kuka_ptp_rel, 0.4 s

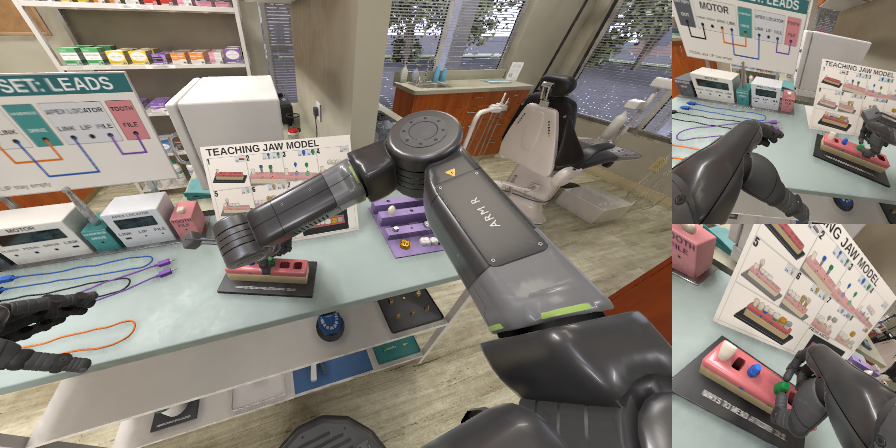R joints 107 10 -113 102 65 -85 120, 479 -10 67, 3 -2 -100, 92 -40 3, 9, tips 18 29 107, 18 61 108, 7 45 63, -10 43 56, -22 42 51. L joints 85 104 -82 141 79 -34 74, 356 267 172, 18 -68 -71, -97 -26 0, 96, tips 15 12 123, 21 -106 124, 4 -106 125, -13 -107 122, -28 -104 102. Torso joints 295. Base. Head -21 39. Camera 90 -27 513, 70 -27 -66, -35 -94 2

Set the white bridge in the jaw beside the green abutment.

R: PTP_REL {A1 0.59, A2 0.21, A3 0.52, A4 0.16, A5 0.62, A6 -0.35, A7 -0.45}
R: GRIP(10.7)
R: SET_thumb({thumb_x 0.9, thumb_y 1.5, thumb_z 0.5})
R: SET_index({index_x 0.8, index_y 1.9, index_z 0.1})
R: SET_middle({middle_x 0.0, middle_y 0.0, middle_z 6.1})
R: SET_ring({ring_x 0.2, ring_y -2.2, ring_z 7.4})
R: SET_little({little_x 0.6, little_y -3.2, little_z 4.4})
